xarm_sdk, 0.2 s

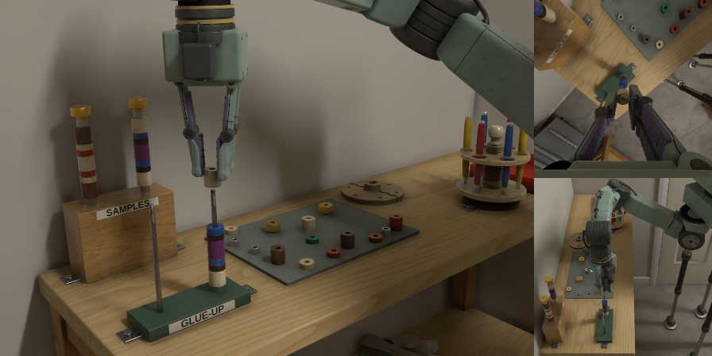R 680 135 182, 0 0 -100, -94 -34 0, 18. Camera 314 702 374, 44 -85 -30, -89 -45 -2
arm.set_servo_cartesian([680.3, 134.9, 181.6, -179.7, 0.1, -69.9])
arm.set_gripper_position(130)

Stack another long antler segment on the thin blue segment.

arm.set_servo_cartesian([680.3, 134.9, 172.6, -179.7, 0.1, -69.9])
arm.set_gripper_position(3)
